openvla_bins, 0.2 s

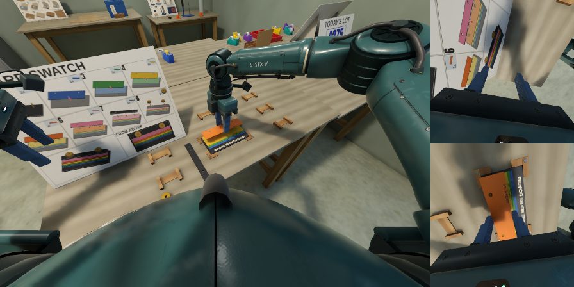R 27 -66 530, 6 70 71, 50 59 -63, 41. L -398 15 332, 0 63 78, 51 67 -54, 58. Base. Head 0 52. Camera 420, 0 -62 -78

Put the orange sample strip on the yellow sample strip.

129 132 130 128 128 128 76 128 128 128 128 128 128 135 128 128 128 128 128
